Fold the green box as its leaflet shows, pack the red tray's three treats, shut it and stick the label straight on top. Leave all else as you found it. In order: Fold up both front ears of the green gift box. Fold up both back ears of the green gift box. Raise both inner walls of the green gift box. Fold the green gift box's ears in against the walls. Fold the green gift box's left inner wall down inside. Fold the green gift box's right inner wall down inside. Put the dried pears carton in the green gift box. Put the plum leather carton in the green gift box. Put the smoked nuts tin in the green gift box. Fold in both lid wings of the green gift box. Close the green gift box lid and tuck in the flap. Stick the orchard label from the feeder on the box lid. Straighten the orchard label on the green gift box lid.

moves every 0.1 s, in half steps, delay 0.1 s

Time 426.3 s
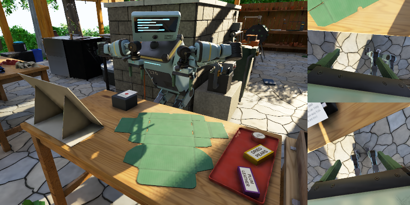C525 R467600572500600500427500568110e404557614 L543601516500600499426500567110e619549530

hold
R500496500 L500496500
R500486500e502500498 L500486500e500484504
R500474500e504494498 L500474500e502468504
R500462500e504482498 L500462500e502456504
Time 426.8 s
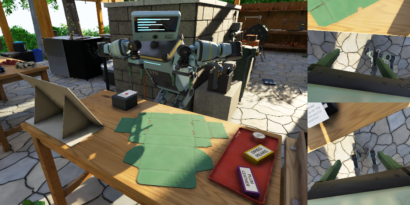C525 R467598572500600500427500568110e405557614 L543598516499600499426500567110e619548530

R502454500e506474500 L500454500e502452506
R500454500e506474500 L500454500e502456506
R500462500e504476502 L500462500e502462504
R500466500498500502500e504474502 L500468500e502464504
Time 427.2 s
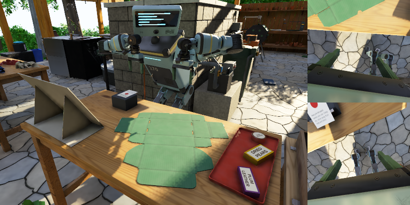C525 R467588572500600500427500568110e406552614 L543589516499600499426500567110e619538531

R500470500e504476502 L500470500e502466504
R500472500500500500500e502478502 L500472500498500502500e502468502
R500464500e504470502 L500464500e502460502
R500456500e504464504 L500456500500500500500e500454502
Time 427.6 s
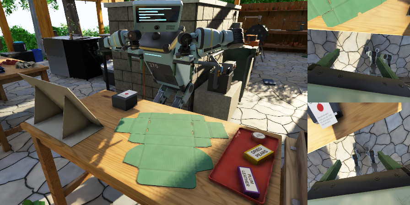C525 R467581572499600500427500568110e407547614 L543582516499600498426500567110e619530532

R500456500e504464502 L500456500e498452502
R500458500e504464502 L500460500e500454504
R500460500e504466502 L500460500e500456504
R500462500e504466502 L500460500e500456504
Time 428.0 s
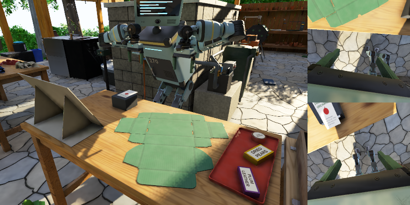C525 R467572572499600500427500568110e408539615 L543572516499600499426500567110e619520533

R500462500e504466504 L500462500e500456504
R500464500e506468504 L500464500e500458502
R500464500e506468504 L500462500e500456502
R500464500e506470504 L500462500e500452502
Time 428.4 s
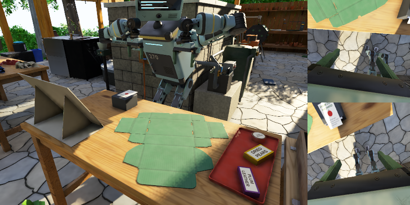C525 R467563572499600500427500568110e408532616 L543564516499600499426500567110e618511533

R500470500e506472506 L500470500e498450502
R500482500e504484504 L500484500e498462500
R498496498e502502500 L500496500502500498500e496484496
R500502498502500498500 Le496500496
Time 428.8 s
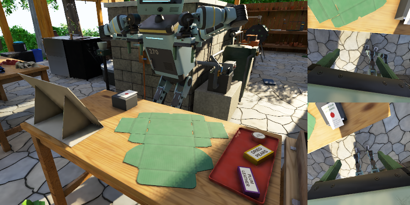C525 R467558572499600500427500568110e410526617 L543559516499600499426500567110e618501534

hold
hold
L500498500
hold
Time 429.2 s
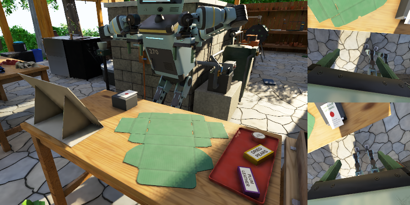C525 R467559572500600501427500568110e410527617 L543559516500600499426500567110e618501533

B502502503
B505507509
B508512515
B511517521
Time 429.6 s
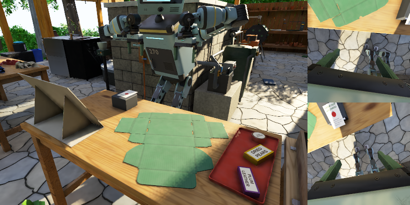C525 R468558569500600500426500567110e410527614 L545559515500600499425501566110e619501533

B514521526
B516525531
B518529536
B521532540
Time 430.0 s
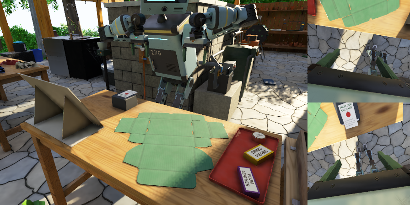C525 R478558553500600501420500560110e415527595 L558559505500600499420500560110e630501530

B522534543
B523536545
B524538547
B524538548
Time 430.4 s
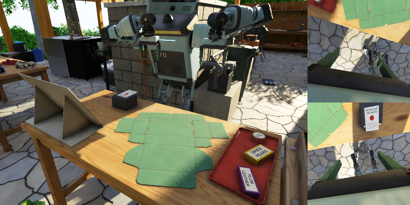C525 R495558530500600501413500549110e427527564 L581559493500600499412500548110e648501527

B524538548
B524538546
B523536545
B522534543
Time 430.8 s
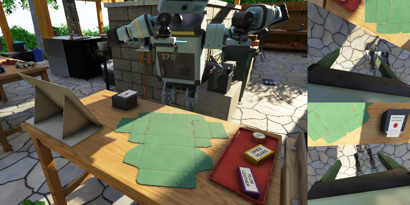C525 R517558507500600501407500536110e445527532 L608559483500600499406500535110e669501527

B520532540
B518529535
B516525531
B514520526
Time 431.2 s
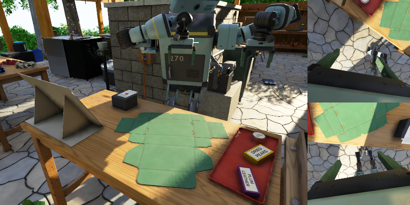C525 R537558491500600501403499525110e464527506 L630559478500600499403500524110e687501529

B511516521
R496500502 B508512515
B505507509
hold
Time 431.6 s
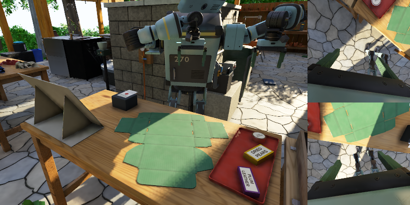C525 R548559485500600501402499520110e475527494 L641559477500600499402500519110e696501531

hold
R470516501500500498470e463492513
R444536498500498498500e429482527
R420550493498496496500e410496539
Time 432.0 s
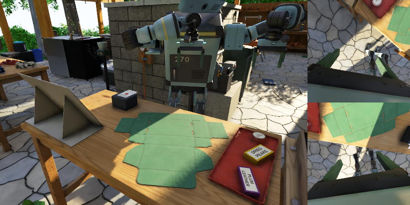C525 R544561485500600501402500519095e473527494 L641559477500600499402500518110e696501531

R408554492e400522546
R402560494500498496500e404542552
R402560494500496496500e406546560
R402560494498496496500
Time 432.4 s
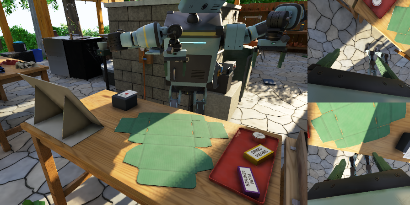C525 R524573483504600500402504517080e452530503 L641559477500600499402500518110e697501531

R400560494498498496500
R402560494498498496500
R402560494498496496500
R404558494500496496500
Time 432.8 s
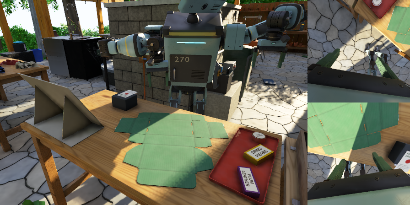C525 R503587482507600499401507514080e435539519 L641559477500600499402500518110e697501531

R410556495500498496500
R426546495498498498500
R446534496498498498500
R470518499
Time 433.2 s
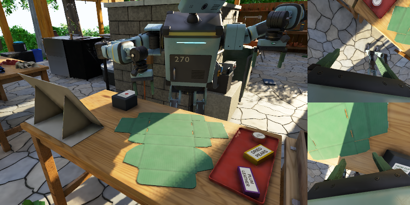C525 R485598481510599499401510512080e425545534 L641559477500600499402500518110e697501531

hold
hold
hold
hold
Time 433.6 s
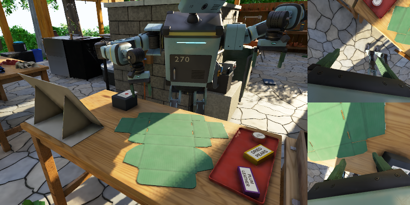C525 R482599481511599498401511512080e424545538 L641559477500600499402500518110e697501531

hold
R502500498
hold
R502500498
hold
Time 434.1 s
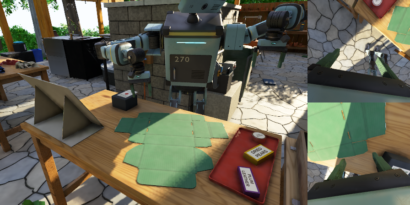C525 R483599481511599498401511512080e424545537 L641559477500600499402500518110e697501531

hold
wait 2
L502504498500498502500
L502508496500494506500
L504512496500490508500
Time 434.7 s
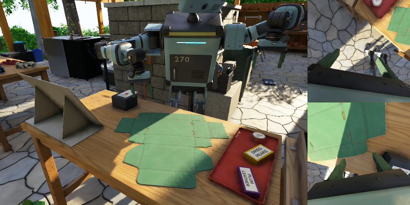C525 R483599481511599498401511512080e424545537 L642559477499600499402499517110e697501531

L504514494500488510500
L502518494502486512500
L500524492501486514500e516548501
L496530490501484516500e518560499
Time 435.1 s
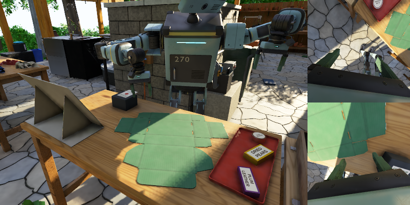C525 R483599481511599498401511512080e424545537 L642563476491600499401491508110e700508532

L492534488503484516500e516562495
L484536487503484518500e510566488
L475540485505484520500e509574484
L465542485507486520500e503578474
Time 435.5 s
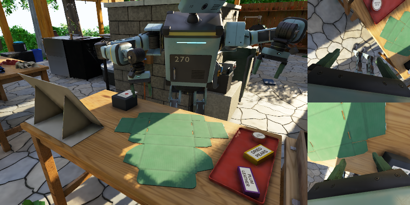C525 R483599481511599498401511512080e424545537 L640570473477597500403477495110e703521531

L453544482507488518500e497580466
L441544482507490518500e490576460
L431544483509494518500e480574451
L419538485509498516500e472568441
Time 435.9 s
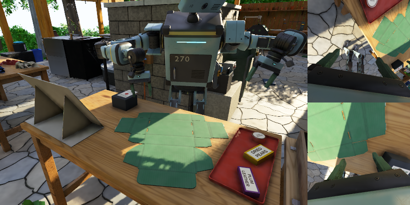C525 R483599481511599498401511512080e424545537 L629580469463593503408464486110e702538524

L410532487510502512500e463560433
L404530490508504508500e453552426
L398526494506506506500e447538424
L396524498506508502500e441528422
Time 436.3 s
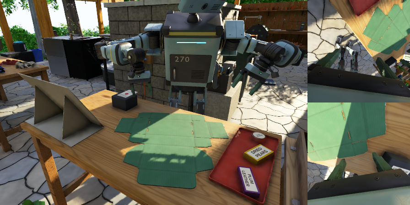C525 R483599481510599498401511512080e424545537 L609588466456589510411458484110e694552509

L400518502504510498500e435516421
L404516508500512494500e433504423
L407514512498512492500e429494427
L415512513496512490500e427486433
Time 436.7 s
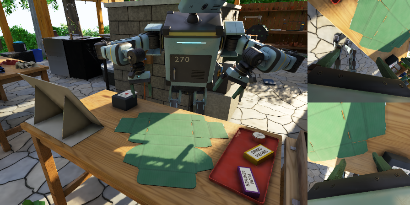C525 R483599481510599499401511512080e424545537 L587592467459590516409460491110e680556492

L425512513494512488500e428476439
L435514516493512486500e430470445
L445512514491510484500e432464451
L456512510489510484500e436464459
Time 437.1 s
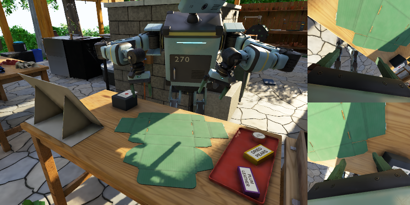C525 R483599481511599498401511512080e424545537 L571595470470594515405470501110e664552478

L464512509489508486500e441464468
L470510505489506486500e449464474
L478508503488506488500e453466480
L484508501488506490500e460472486
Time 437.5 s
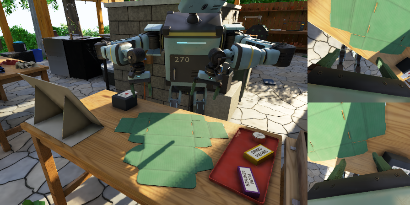C525 R483599481511599498401511512080e424545537 L563597471482598508402482508110e651544471

L488508500490504492500e468476489
L492506498492502492500e476480491
Le484488495
L496498500498502498500
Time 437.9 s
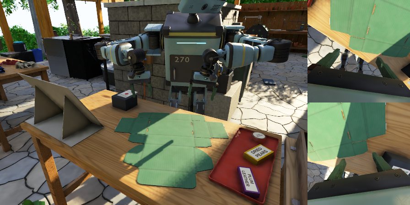C525 R483599481511599498401511512080e424546537 L561599471489599502401489512110e644538468

hold
L500500500
hold
hold
hold
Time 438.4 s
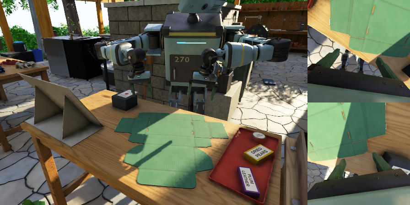C525 R483599481511599498401511512080e424545537 L561598471490599502401489512110e643537468

hold
L502500500
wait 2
R500528500 L500528498500500500470
R500558500 L500558498
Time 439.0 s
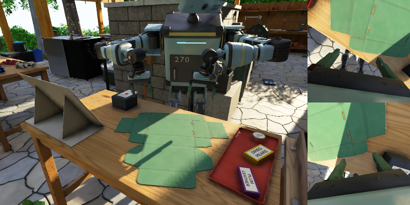C525 R483599481511599498401511512080e424545537 L561599471489599501401489512110e643537468

R502582500 L502582498
R502592500 L502590498e496544504
R502592500 L502592498498498500500e494544506
R502580500500500500500 L500580498e494540506
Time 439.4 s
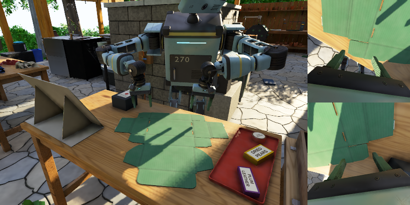C525 R483618481510599499401510512080e425552537 L562617471490599502401490512080e643546468

R500562500 L500560500e496532504
R500542500 L500540500500500502500e498522504
R500518500 L500520498
R502512500
